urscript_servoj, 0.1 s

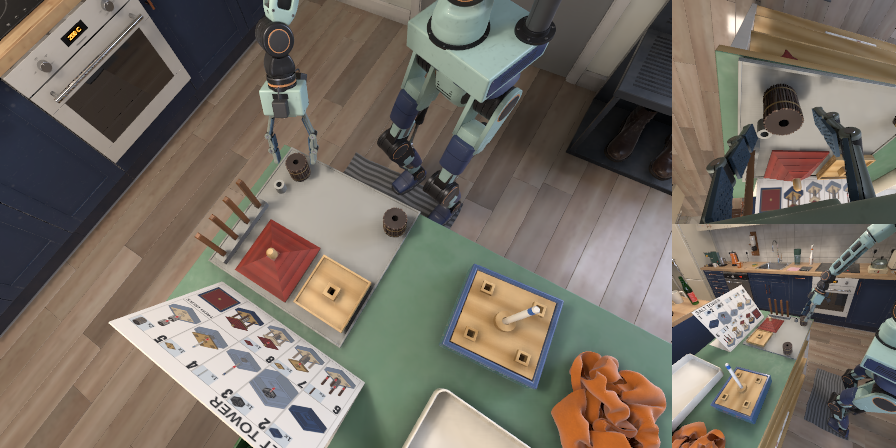R joints 54 40 44 116 -8 22 -59, 529 -46 84, 31 32 -90, -72 70 0, 82. Torso joints 405. Base. Camera 679 473 879, -13 -35 -93, -78 62 -13
servoj([0.9412, 0.6945, 0.7731, 2.0252, -0.1333, 0.3794, -1.0269])
rq_move(104)
set_torso([0.405])
set_base([0.000, 0.000, 0.0000])

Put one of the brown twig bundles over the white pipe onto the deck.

servoj([0.8998, 0.7236, 0.7342, 2.0255, -0.1516, 0.3336, -1.0171])
